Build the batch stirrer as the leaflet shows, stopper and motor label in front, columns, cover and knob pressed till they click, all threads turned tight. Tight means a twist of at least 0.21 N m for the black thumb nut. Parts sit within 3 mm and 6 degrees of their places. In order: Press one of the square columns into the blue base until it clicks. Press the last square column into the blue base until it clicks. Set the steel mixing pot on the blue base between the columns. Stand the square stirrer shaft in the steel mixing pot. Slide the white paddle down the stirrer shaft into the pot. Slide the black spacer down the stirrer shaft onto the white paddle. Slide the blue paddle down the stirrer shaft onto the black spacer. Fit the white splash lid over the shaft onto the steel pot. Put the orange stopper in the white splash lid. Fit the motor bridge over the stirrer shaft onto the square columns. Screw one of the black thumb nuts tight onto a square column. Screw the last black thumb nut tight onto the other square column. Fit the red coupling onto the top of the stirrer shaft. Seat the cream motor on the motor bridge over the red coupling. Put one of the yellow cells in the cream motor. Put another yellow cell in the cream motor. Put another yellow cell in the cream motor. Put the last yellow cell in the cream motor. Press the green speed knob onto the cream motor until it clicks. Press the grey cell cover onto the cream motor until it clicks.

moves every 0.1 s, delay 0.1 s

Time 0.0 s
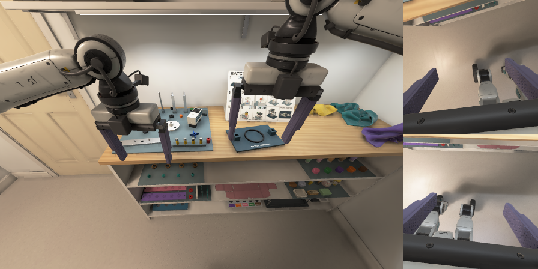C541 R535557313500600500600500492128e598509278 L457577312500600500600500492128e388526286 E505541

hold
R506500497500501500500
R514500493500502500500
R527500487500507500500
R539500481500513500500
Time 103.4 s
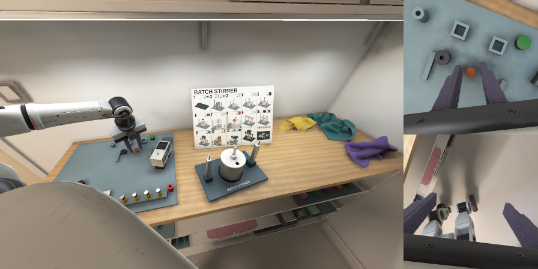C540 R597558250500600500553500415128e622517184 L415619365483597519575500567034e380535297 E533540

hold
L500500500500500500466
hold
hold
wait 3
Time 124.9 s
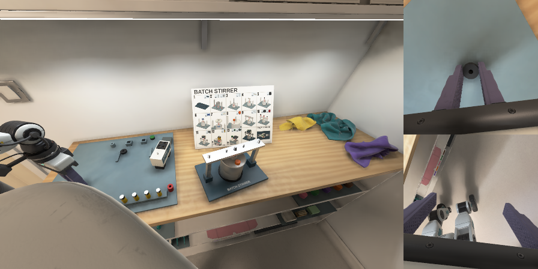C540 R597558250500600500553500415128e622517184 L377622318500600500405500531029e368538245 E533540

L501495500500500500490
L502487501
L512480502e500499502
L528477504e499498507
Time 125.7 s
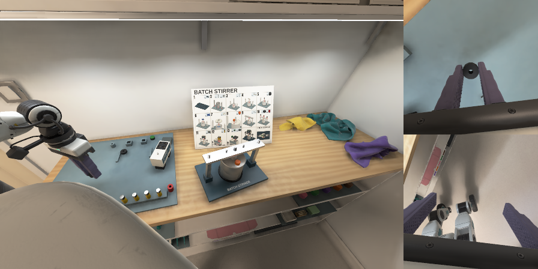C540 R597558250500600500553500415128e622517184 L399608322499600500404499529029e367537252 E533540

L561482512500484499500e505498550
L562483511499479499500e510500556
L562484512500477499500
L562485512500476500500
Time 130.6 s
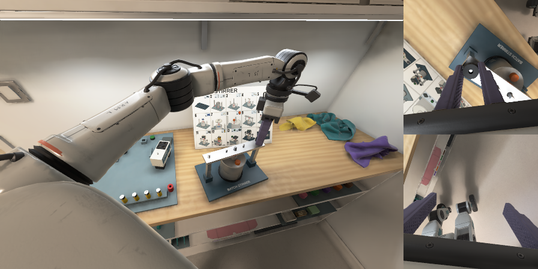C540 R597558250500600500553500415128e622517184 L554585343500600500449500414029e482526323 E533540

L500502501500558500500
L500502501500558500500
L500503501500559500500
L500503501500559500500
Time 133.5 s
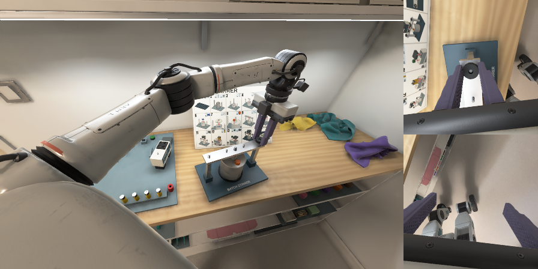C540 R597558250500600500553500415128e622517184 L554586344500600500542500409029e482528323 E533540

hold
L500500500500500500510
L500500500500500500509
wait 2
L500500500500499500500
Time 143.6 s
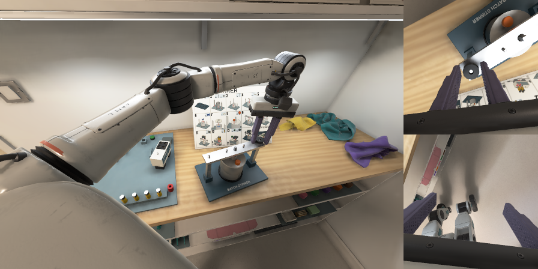C540 R597558250500600500553500415128e622517184 L554587343500600500400500497038e482527323 E533540

L500500500500446500500
L500500500500446501500
L500500500500446501500
L500500500500464500500
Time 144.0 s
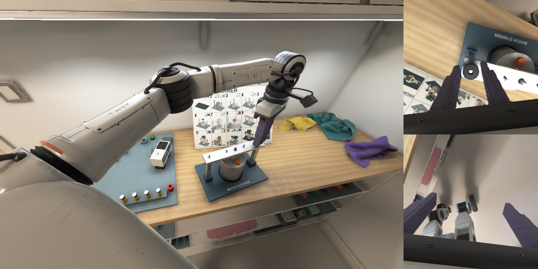C540 R597558250500600500553500415128e622517184 L554586343500600500435500424038e482527323 E533540

L500500500500486500500
hold
hold
L500500500500501500462
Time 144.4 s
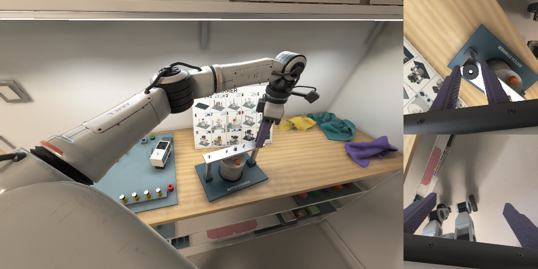C540 R597558250500600500553500415128e622517184 L554586343500600500464500407038e482527323 E533540

hold
hold
hold
hold
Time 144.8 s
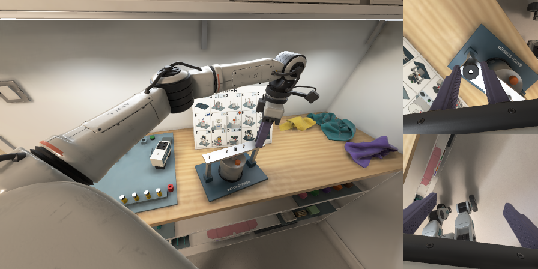C540 R597558250500600500553500415128e622517184 L554586343500600500463500407038e482527323 E533540

hold
L500500500500501500500
L500500500500519500500
L500500500500541500500
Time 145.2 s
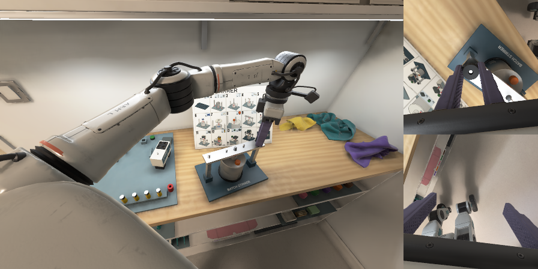C540 R597558250500600500553500415128e622517184 L554586343500600500463500407029e482527323 E533540

L500500500500552500500
L500500500500555500500
L500500500500555500500
L500500500500555500500
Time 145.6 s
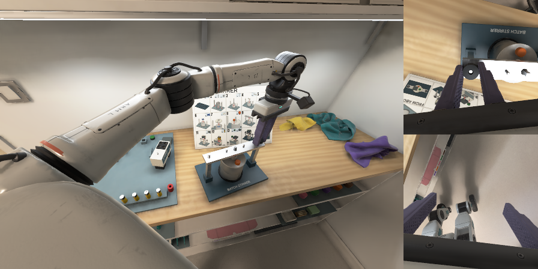C540 R597558250500600500553500415128e622517184 L554587343499600500411499455029e482527323 E533540

L500500500500555500500
L500500500500555500500
L500500500500555500500
L500500500499555500500
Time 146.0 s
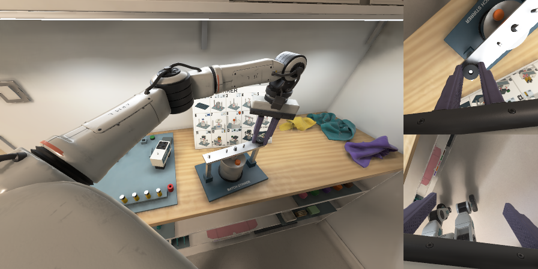C540 R597558250500600500553500415128e622517184 L553587343499600500407499537029e482527323 E533540

L501500500499555500500
L501500500500555500500
L501500500500555500500
L501500500499555500500
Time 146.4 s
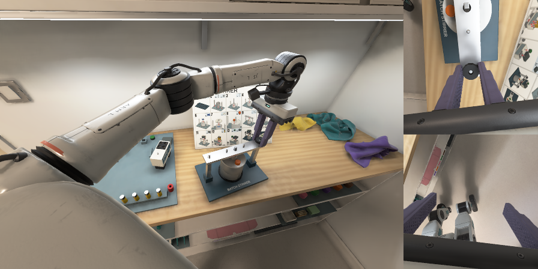C540 R597558250500600500553500415128e622517184 L553587343499600500466499594029e482528323 E533540

L501500500499555500500
L501500500500555500500
L501500499500555500500
L501500499499555500500
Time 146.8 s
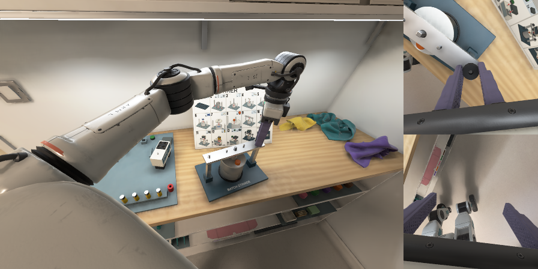C540 R597558250500600500553500415128e622517184 L553587344500600501548500588029e482528323 E533540

L501500499499555500500
L501500499500555500500
L501500499500555500500
L501500499500555500500
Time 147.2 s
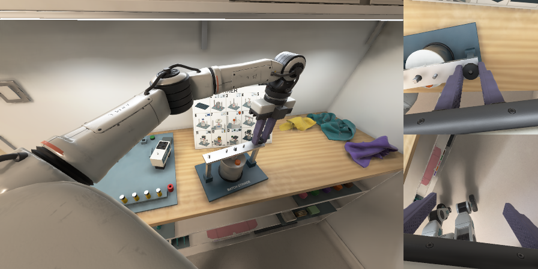C540 R597558250500600500553500415128e622517184 L553587344500600500598500522029e482528323 E533540

L500500499500555500500
L500500499500555501500
L500500499500555501500
L500500499500553500500
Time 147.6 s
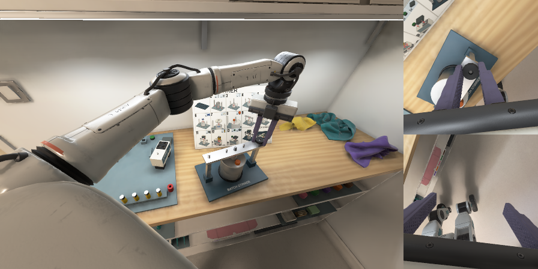C540 R597558250500600500553500415128e622517184 L554587344500600500581500442029e482528323 E533540

L500500499500536500500
L500500500500514501500
hold
hold
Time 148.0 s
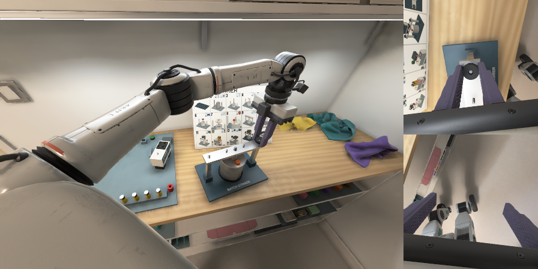C540 R597558250500600500553500415128e622517184 L554587343500600500540500408029e482528323 E533540

L500500500500500500510
L500500500500500500509
hold
hold
L500500500500498500500
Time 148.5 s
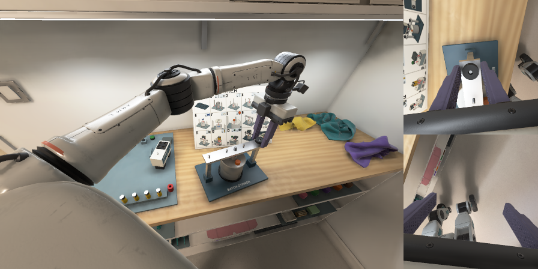C540 R597558250500600500553500415128e622517184 L554587343500600500540500408038e482528323 E533540

L500500500500481500500
L500500500500459500500
L499500500500448500500
L499500500500445500500
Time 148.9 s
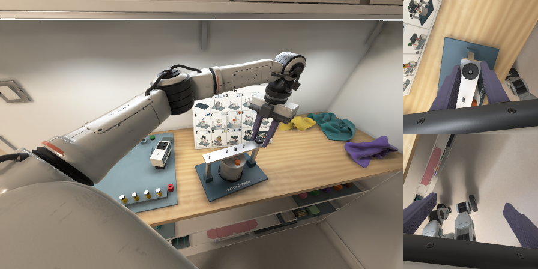C540 R597558250500600500553500415128e622517184 L554587343500600500574500432038e482528323 E533540

L500500500500445500500
L500500500500445500500
L500500500500445500500
L500500500500445500500
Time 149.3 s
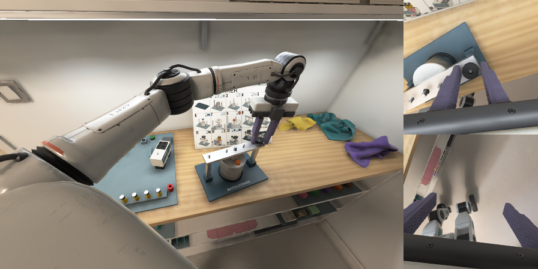C540 R597558250500600500553500415128e622517184 L553587343500600500599500511038e482528323 E533540

L500500500500445500500
L500500500500445500500
L500500500500445500500
L500500500500445500500
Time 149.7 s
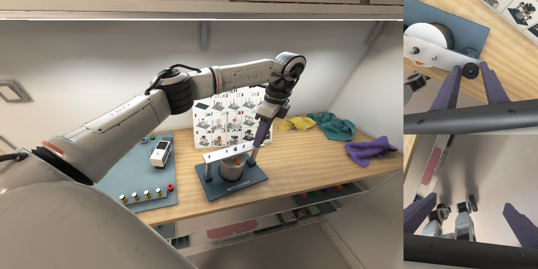C540 R597558250500600500553500415128e622517184 L553587343500600500558500582038e482528323 E533540

L500500500500445500500
L500500499500446500500
L500500499500446500500
L500500500500445500500
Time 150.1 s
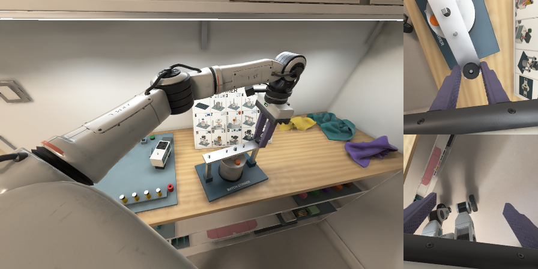C540 R597558250500600500553500415128e622517184 L553587343500600500478500597038e482528323 E533540

L500500500500445500500
L500500500501445500500
L500500500501445500500
L500500500500445500500
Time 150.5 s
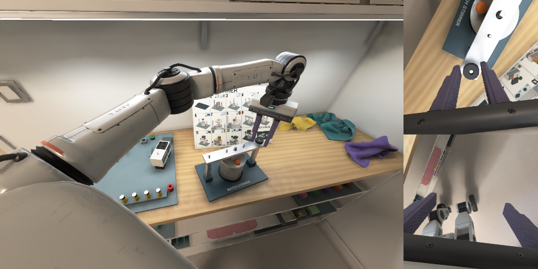C540 R597558250500600500553500415128e622517184 L553587343500600500412500548038e482528323 E533540

L500500500500445500500
L500500500500445500500
L500500500500445500500
L500500501500445500500
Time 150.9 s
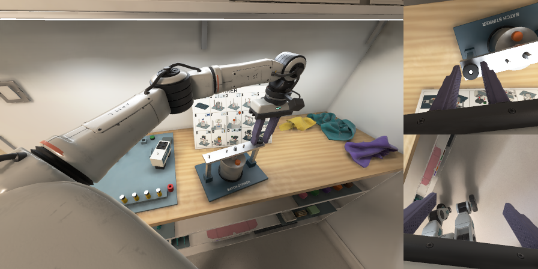C540 R597558250500600500553500415128e622517184 L553587343500600500406500466038e482527323 E533540

L500500500500445500500
L500500500500447500500
L500500500500465500500
L500500500500486500500
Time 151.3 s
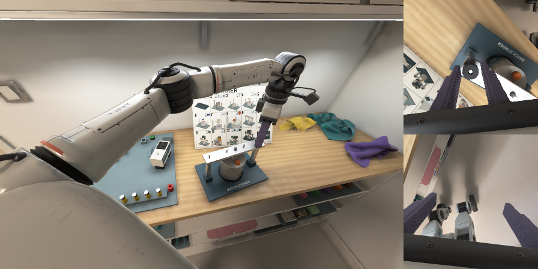C540 R597558250500600500553500415128e622517184 L553587343500600500459500409038e482527323 E533540

hold
hold
L500500500500501500462
hold
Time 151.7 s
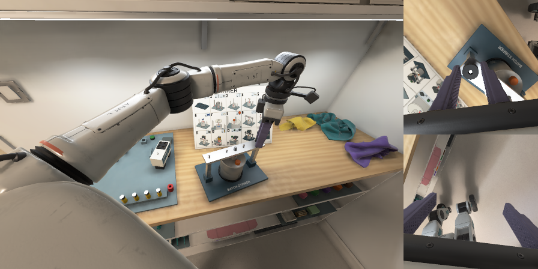C540 R597558250500600500553500415128e622517184 L554587343500600500464500407038e482527323 E533540

hold
hold
hold
hold
L500500500500501500500
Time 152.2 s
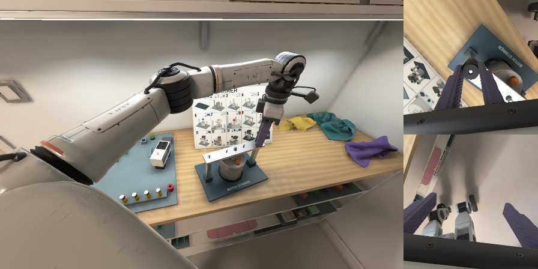C540 R597558250500600500553500415128e622517184 L554587343500600500464500407029e482527323 E533540

L500500500500517500500
L500500500500538500500
L500500500500549500500
L500500500500551500500
